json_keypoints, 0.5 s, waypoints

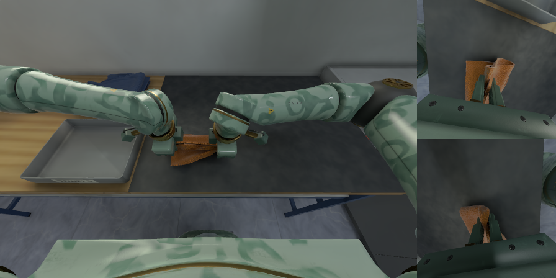R 403 -46 74, 22 1 -97, -97 1 -22, 12. L 412 115 73, 23 -1 -97, 97 0 23, 11. Base. Head 0 55. Camera 158 0 474, 57 0 -82, 0 -100 0
{"right": {"points": [376.1, -46.3, 190.8, 418.9, -45.7, 77.5, 387.2, -45.5, 70.2]}, "left": {"points": [384.1, 116.5, 189.9, 426.8, 115.4, 76.7, 396.7, 115.4, 69.5]}, "base": [0.0, 0.0, 0.000], "head": [-0.001, 0.959]}

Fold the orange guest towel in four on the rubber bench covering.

{"right": {"points": [378.5, -46.4, 200.6, 419.7, -46.0, 87.0, 392.8, -45.8, 80.6]}, "left": {"points": [386.8, 116.7, 200.8, 427.5, 115.9, 87.1, 402.2, 115.9, 81.1]}, "base": [-0.2, 0.2, 0.000]}
